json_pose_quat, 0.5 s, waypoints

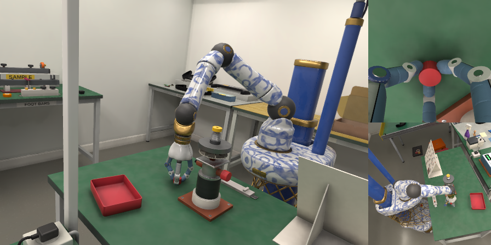R 485 -152 766, -1 -1 -100, -18 98 -1, 22, tips 0 -18 145, 17 10 145, -18 9 146. Base. Camera 1114 425 1225, -71 -65 -27, -70 71 12
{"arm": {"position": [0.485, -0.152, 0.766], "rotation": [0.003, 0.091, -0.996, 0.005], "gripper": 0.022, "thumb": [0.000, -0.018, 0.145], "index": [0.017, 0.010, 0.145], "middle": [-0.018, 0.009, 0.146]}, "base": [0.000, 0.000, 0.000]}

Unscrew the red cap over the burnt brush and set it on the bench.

{"arm": {"position": [0.484, -0.151, 0.763], "rotation": [0.004, 0.091, -0.996, 0.004], "gripper": 0.030, "thumb": [0.000, -0.023, 0.146], "index": [0.021, 0.012, 0.145], "middle": [-0.022, 0.011, 0.146]}, "base": [0.000, 0.000, 0.001]}
